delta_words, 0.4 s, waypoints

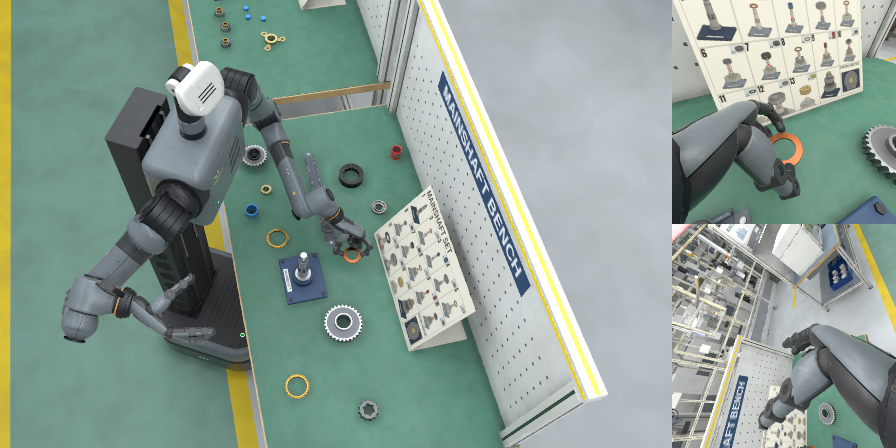R -211 1281 504, 90 4 44, 39 39 -84, 96, tips 17 -13 122, 29 106 123, 6 107 125, -18 107 121. L 162 1863 917, 1 84 -55, -99 -7 -11, 32, tips 17 -14 109, 27 -79 110, 6 -45 64, -14 -43 56. Base. Camera 1922, 5 87 48, 100 -6 0

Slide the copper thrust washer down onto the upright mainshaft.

R right 0t500500500 L left 58 up 71 near 19 cw 28 tipleft 1 close 15t501493499i500507498m500500500r500500500 B500500500
